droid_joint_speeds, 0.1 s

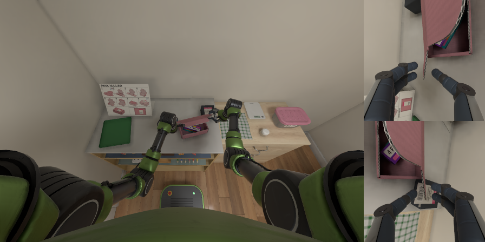R joints 11 23 73 10 -100 -41, 664 -241 1029, 52 47 -72, 69 27 67, 28, tips 0 -23 146, 12 22 147, -12 22 147. L joints -19 8 94 7 -98 17, 587 47 1032, 66 -13 -74, -75 -5 -66, 28, tips 0 23 145, 12 -22 147, -12 -22 147. Torso joints 832. Base. Head 0 57. Camera 104 -1 1824, 54 0 -84, 0 -100 0

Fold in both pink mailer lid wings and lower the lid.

[-0.06, 0.06, -0.22, 0.00, 0.16, 0.03, 0.78, 0.000, 0.000, 0.000, 0.000, 0.000, 0.000, 0.000, 0.000, 0.000, 0.01, 0.10, -0.25, 0.00, 0.15, -0.02, 0.78, 0.000, 0.000, 0.000, 0.000, 0.000, 0.000, 0.000, 0.000, 0.000, 0.000, 0.000, 0.000, 0.00, 0.00, 0.00]
